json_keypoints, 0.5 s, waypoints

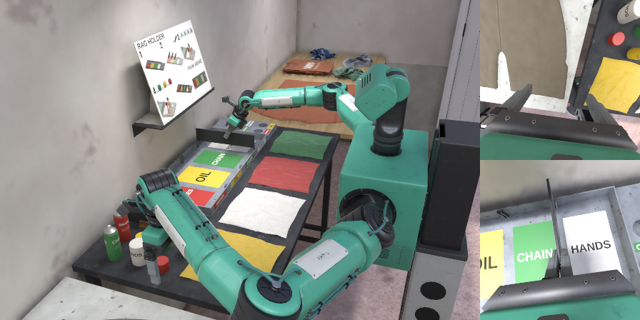R 759 -555 89, 50 1 -87, 1 -100 0, 4. L 495 424 229, 0 0 -100, 0 -100 0, 110. Base. Camera 29 1098 922, 33 -82 -47, -93 -36 -3
{"right": {"points": [699.4, -555.8, 193.1, 759.0, -542.7, 89.0, 759.2, -567.0, 88.9]}, "left": {"points": [495.1, 424.0, 348.6, 494.9, 358.9, 228.7, 494.9, 488.9, 228.6]}, "base": [0.0, 0.0, 0.000]}

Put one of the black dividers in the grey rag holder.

{"right": {"points": [698.2, -556.7, 178.9, 757.7, -544.8, 74.8, 757.9, -566.8, 74.7]}, "left": {"points": [494.9, 424.3, 348.5, 494.8, 359.2, 228.6, 494.8, 489.2, 228.5]}, "base": [0.1, 0.1, 0.000]}
